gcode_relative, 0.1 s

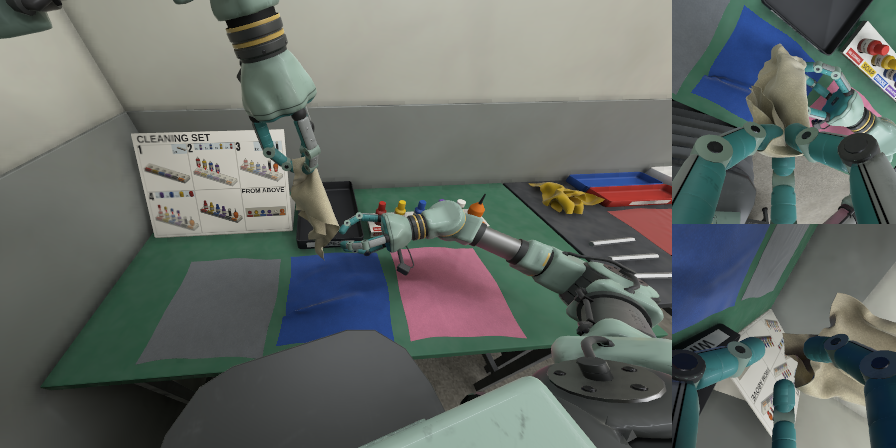R 447 -160 108, 23 95 -21, 5 21 98, 34, tips 0 -25 147, 22 13 147, -22 13 147. L 437 -75 328, 3 -21 -98, 79 -59 15, 1, tips 0 9 145, 7 -5 145, -7 -5 144. Base. Head -17 43. Camera 104 -27 507, 70 -22 -68, -30 -96 0

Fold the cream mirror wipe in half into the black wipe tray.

T1 G91 G1 X0.4 Y-0.8 Z-0.4 A0.3 B0.2 C0.0 S34.5
T2 G91 G1 X-0.1 Y0.0 Z0.3 A0.0 B0.0 C0.0 S0.0
